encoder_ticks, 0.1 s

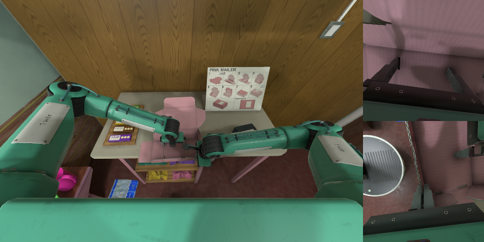R joints 65 39 -100 130 48 -74 3, 390 -80 889, 17 18 -97, 98 4 18, 3. L joints 85 21 -118 109 63 -65 98, 491 46 866, 18 0 -98, 0 -100 0, 110. Torso joints 719. Base. Head 0 50. Camera 131 0 1506, 64 0 -77, 0 -100 0
2792,2489,915,3526,2593,1203,2085,3,3018,2288,709,3293,2765,1306,3165,110,719,0,0,2048,2048,2616

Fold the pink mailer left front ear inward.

2792,2490,915,3524,2594,1204,2084,0,3012,2286,706,3290,2759,1311,3164,110,719,0,0,2048,2049,2616
